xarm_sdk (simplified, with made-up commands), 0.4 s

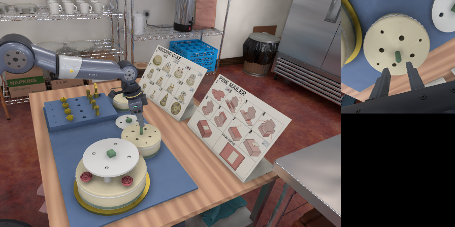R 751 -43 915, 25 -9 -97, 32 95 0, 33. Base. Camera 410 -829 1502, 44 72 -53, 88 -47 9
arm.set_servo_cartesian([751.2, -43.3, 915.4, -179.9, 15.1, 161.2])
arm.set_gripper_position(258)
base.move(0.0, 0.0, 0.0)

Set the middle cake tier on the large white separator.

arm.set_servo_cartesian([754.1, -41.6, 907.9, -180.2, 15.2, 161.2])
